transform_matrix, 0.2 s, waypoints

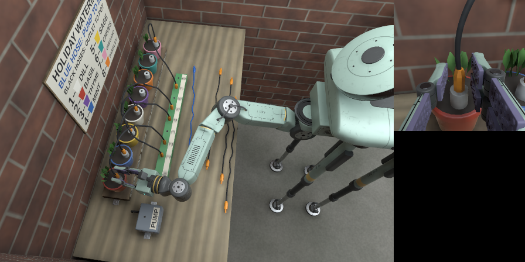R 931 350 158, 98 -14 -17, -14 -99 1, 28. Base. Camera 601 621 1131, 6 -45 -89, -99 -13 0
matrix: 0.168 -0.142 0.975 0.931 -0.019 -0.990 -0.141 0.350 0.986 0.005 -0.169 0.158; gripper: 0.028
base: 0.000 0.000 0.000

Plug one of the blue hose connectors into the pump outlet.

matrix: 0.166 -0.142 0.976 0.930 -0.021 -0.990 -0.140 0.349 0.986 0.003 -0.167 0.159
